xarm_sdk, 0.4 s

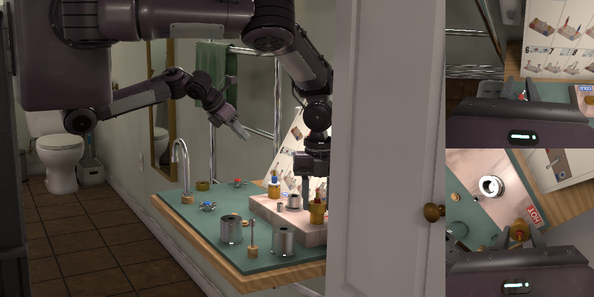R 569 -191 96, 0 0 -100, 89 -46 0, 41. L 603 259 169, 66 -3 -75, -5 -100 0, 25. Base. Camera -127 -1214 522, 40 89 -23, 91 -41 -1
right.set_servo_cartesian([569.2, -191.1, 95.9, 179.9, 0.2, 62.6])
right.set_gripper_position(317)
left.set_servo_cartesian([602.9, 259.3, 168.8, -179.6, -41.5, -3.2])
left.set_gripper_position(196)
base.move(0.0, 0.0, 0.0)

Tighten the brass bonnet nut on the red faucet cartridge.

right.set_servo_cartesian([567.1, -192.4, 94.9, 180.0, 0.1, 11.9])
right.set_gripper_position(233)
left.set_servo_cartesian([602.4, 259.1, 169.2, -179.6, -41.5, -3.3])
base.move(0.0, -0.1, 0.0)
